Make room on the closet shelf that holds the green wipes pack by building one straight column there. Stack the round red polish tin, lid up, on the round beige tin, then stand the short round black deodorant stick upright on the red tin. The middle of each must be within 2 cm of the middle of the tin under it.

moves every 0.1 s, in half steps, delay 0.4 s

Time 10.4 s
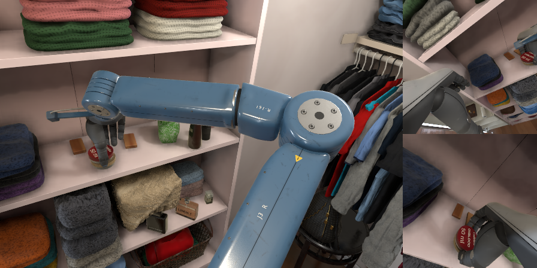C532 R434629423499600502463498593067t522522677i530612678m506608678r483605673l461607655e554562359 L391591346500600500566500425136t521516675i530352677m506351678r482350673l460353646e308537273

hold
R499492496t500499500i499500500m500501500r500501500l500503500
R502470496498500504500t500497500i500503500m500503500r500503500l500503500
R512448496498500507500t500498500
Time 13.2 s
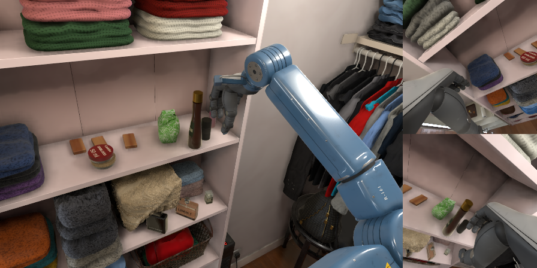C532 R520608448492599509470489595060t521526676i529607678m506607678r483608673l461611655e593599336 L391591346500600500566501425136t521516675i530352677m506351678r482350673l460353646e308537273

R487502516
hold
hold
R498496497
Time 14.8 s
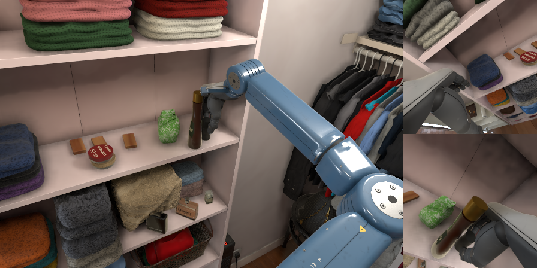C532 R512625466492599510464488592048t522532676i530601678m506602678r483599673l461602655e588596343 L391591346500600500566500425136t521516675i530352677m506351678r482350673l460353646e308537273

Rt500508500i500496500m500496500r500495500l500495500
Rt500501500i500499500m500501500r500494500l500496500
Rt501506498i500496498m500500499
Rt501511497i500493498m500497499
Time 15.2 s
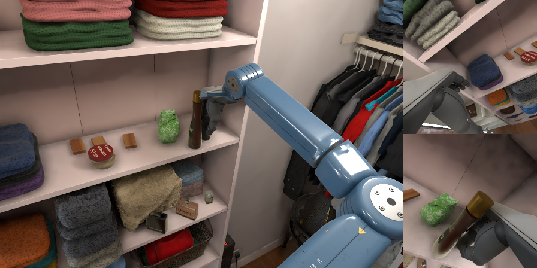C532 R512626466492599509464488592032t522539676i530592678m506592678r483593673l461594655e589596343 L391591346500600500567500425136t521516675i530352677m506351678r482350673l460353646e308537273

R499494496
R498478494t501512497i499491498m500496499r500499500l500498500
R498462494t501513497m500496499r500498500l500497500
R498454494i499490498m500496499
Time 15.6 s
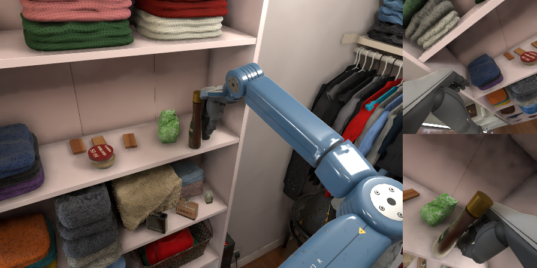C532 R512626466492599509464488592030t521540677i530592678m506591678r483586673l461590655e589596343 L391591346500600500566500425136t521516675i530352677m506351678r482350673l460353646e308537273

R499458496t501514497m500496499
R499472496
hold
hold
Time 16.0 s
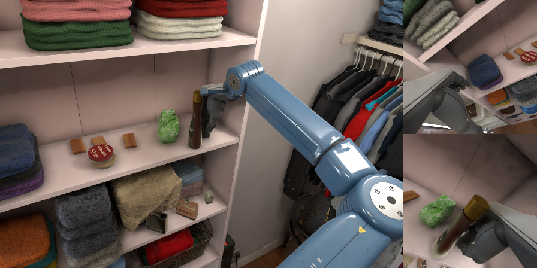C532 R512622466491599509464488592028t521541676i530591678m506590678r483585673l461588655e588594343 L391591346500600500566500425136t521516675i530352677m506351678r482350673l460353646e308537273

R498498497
R501496492
R512492473
R525488452503500500500
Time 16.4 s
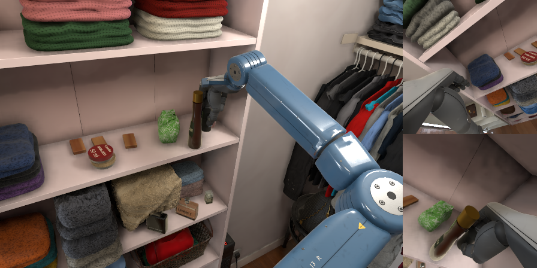C532 R512618466492599509464488592028t521541677i530591679m505589678r483584673l461587655e587592343 L391591346500600500566500425136t521516675i530352677m506351678r482350673l460353646e308537273

R539484428506500501500
R546480410507500502500
R537478396504502502500
R521478391501502502500
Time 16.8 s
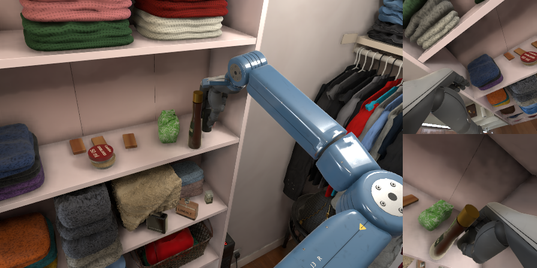C532 R514617464492599510464488592028t521541677i530591679m505589678r483584673l461587655e590596340 L391591346500600500566500425136t521516675i530352677m506351678r482350673l460353646e308537273

R489476393500502500500
R457476401
R425478416496502498500
R406480434
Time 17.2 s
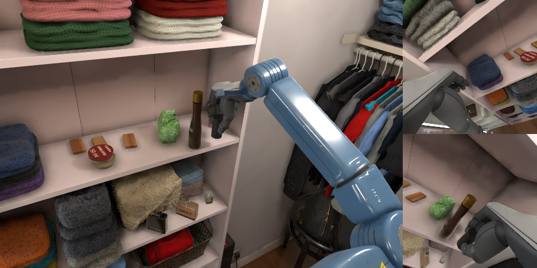C532 R522614446490598515465482592028t521541677i530591679m505589678r483584673l461587655e599614330 L391591345500600500566500425136t521516675i530352677m506351678r482350673l460353646e308537273

R396482450e482434522
R392482461496500498500
R389484473
R388482485497500500500
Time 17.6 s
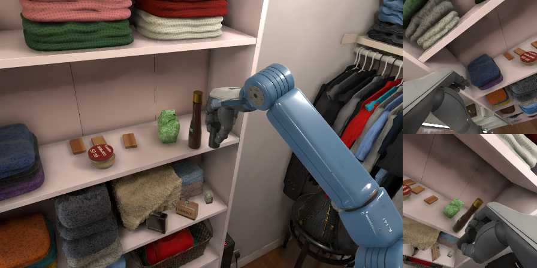C532 R513610428490598517467481593028t521541677i530591679m505589678r483584673l461587655e600614329 L391591346500600500566500425136t521516675i530352677m506351678r482350673l460353646e308537273

R386480491496498501500
R384480496e442402539
R385482497498498501500e436410541
R385486497e430416541
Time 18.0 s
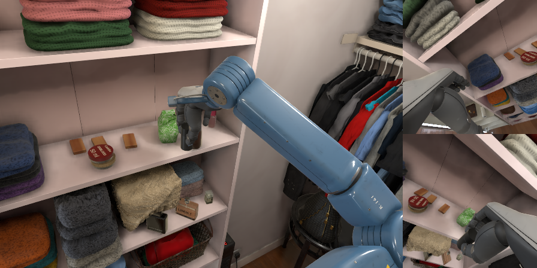C532 R491607421492599515468483593028t521541677i530591679m505589678r483584673l461587655e593596335 L391591346500600500566500425136t521516675i530352677m506351678r482350673l460353646e308537273

R385486497498498501500e424418540 L499498496
R385492497e417424541
R386504499498498501500e414434540
R393518501e416448542
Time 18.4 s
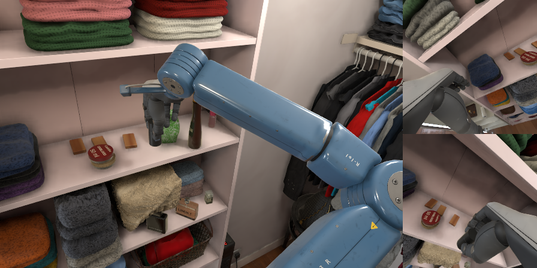C532 R468604421492599512467486593028t521541677i530591679m505589678r483584673l461587655e580576343 L391591346500600500567501425136t521516675i530352677m506351678r482350673l460353646e308537273

R410532503e429466539
R432540501500500503500e447482532
R460542498e469498525
R483534498
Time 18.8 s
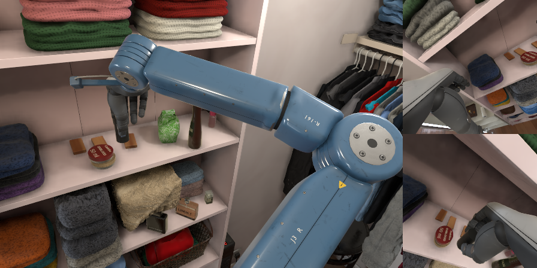C532 R445604421493599510466489593028t521541677i530591679m505589678r483584673l461587655e563562350 L391591346500600500567500425136t521516675i530352677m506351678r482350673l460353646e309537274

R498524497
R502516496
hold
hold
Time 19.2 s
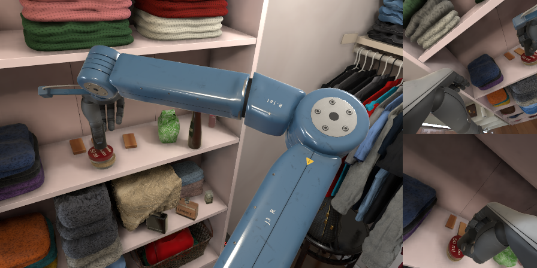C532 R432613422493599509466489593028t521541677i530591679m505589678r483584673l461587655e556559355 L390591346500600500566500425136t521516675i530352677m506351678r482350673l460353646e309537274

hold
R498502497t502511497i499492498m500497499
R498502497t501504499i500497499m500499499
Rt500499500i500501500m500501500
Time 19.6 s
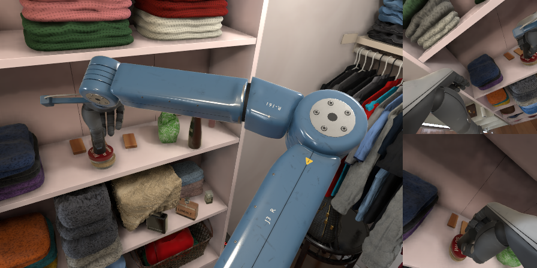C532 R432615422492599509466488593028t521541677i530591679m505589678r483584673l461587655e557560355 L391591346500600500566501425136t521516675i530352677m506351678r482350673l460353646e309537273

Rr500501500l500501500
Rt500499500i500501500m500501500r500502500l500502500
Ri500501500m500501500r500502500l500502500
Rt500497500i500503500m500503500r500504500l500504500
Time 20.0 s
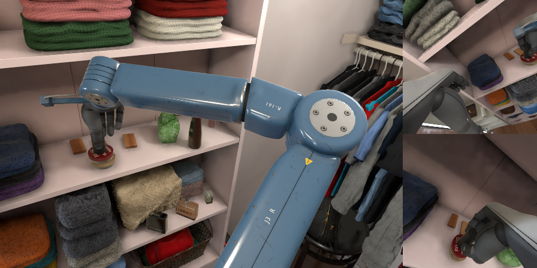C532 R432615422492599509466488593029t521540677i530591679m505590678r483584673l461587655e557560355 L391591346500600500566500425136t521516675i530352677m506351678r482350673l460353646e309537274

Rt500494500i500506500m500507500r500508500l500508500
Rt500492500i500508500m500509500r500512500l501512500
Rt500495500r500512500l500512500
Rt500499500i500502499
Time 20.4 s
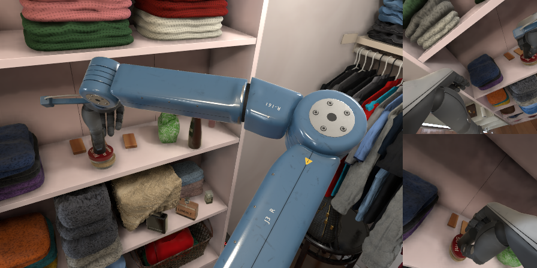C532 R432616422492599509466489593033t521539677i530593679m505591678r483586673l461589655e556560355 L391591346500600500566500425136t521516675i530352677m506351678r482350673l460353646e309537274

hold
R499494496
R506480498503500500500t500497500i500504500m501504500r500504500l500504500
R513460500506500501500t500493500i500507500m501507500r500507500l500507500
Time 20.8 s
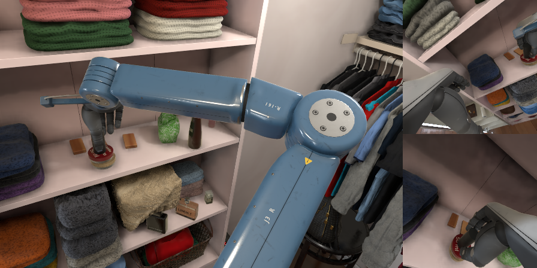C532 R432616422492599509466489593049t521531677i530601679m505601678r483600673l461603655e557560355 L391591346500600500566500425136t521516675i530352677m506351678r482350673l460353646e309537274

R526438497510500503500t500490500i500510500m500510500r500510500l500510500
R537428486511500504500t501491500i500508500m500508500r500508500l500508500e533508477
R550446457510500503500e550520470
R559474430506500501500m500502500e559530465
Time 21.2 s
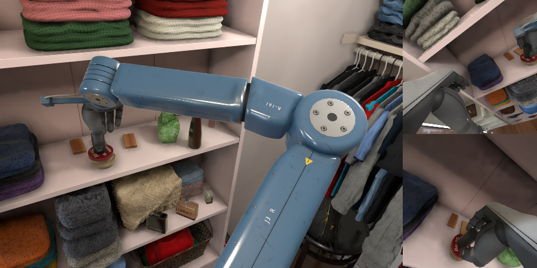C532 R433614423492599510466487593052t521530677i530603678m506603678r483604673l461607655e558560354 L391591346500600500566500425136t521516675i530352677m506351678r482350673l460353646e309537274

R561490413503500500500t500499500e563536463
R560496411
R552498420500500500500
R543498432
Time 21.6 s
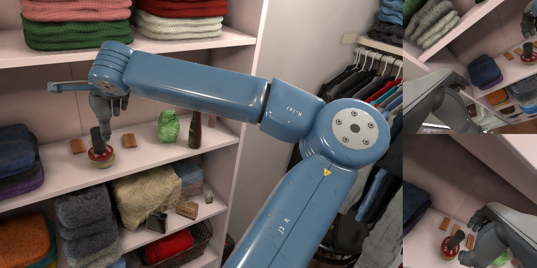C532 R442602418490598517466480592071t522520677i530613678m506613678r483613673l460616655e569564347 L391591346500600500566500425136t521516675i530352677m506351678r482350673l460353646e308537273

R530498448
R520498464
R508500478
hold
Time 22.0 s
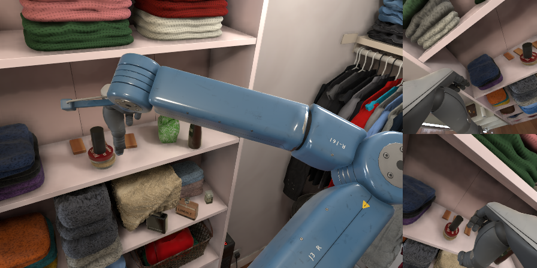C532 R454601402488597520467477592072t521520677i530613678m506613678r483613673l460616655e581572338 L391591346500600500566500425136t521516675i530352677m506351678r482350673l460353646e308537273

R498500494500500497500
hold
hold
hold
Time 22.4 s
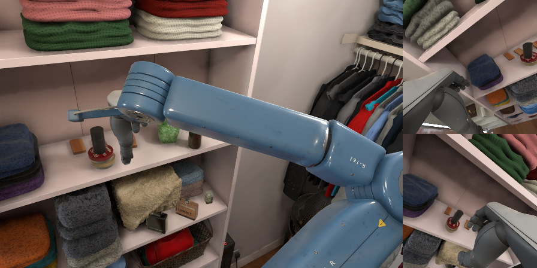C532 R458601396488597519467478592072t521520677i530613678m506613678r483613673l460616655e584574336 L391591346500600500566500425136t521516675i530352677m506351678r482350673l460353646e308537274

hold
hold
R498496494
hold
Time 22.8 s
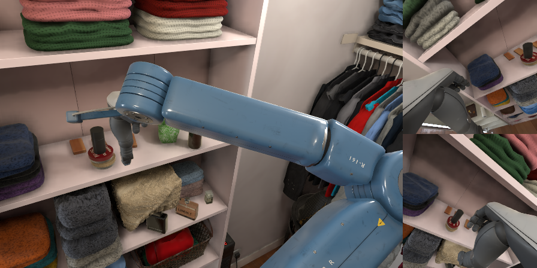C532 R458601396489597519466478592072t521520677i530613678m506613678r483613673l460616655e583574336 L391591346500600500566500425136t521516675i530352677m506351678r482350673l460353646e308537274

hold
hold
hold
hold
hold
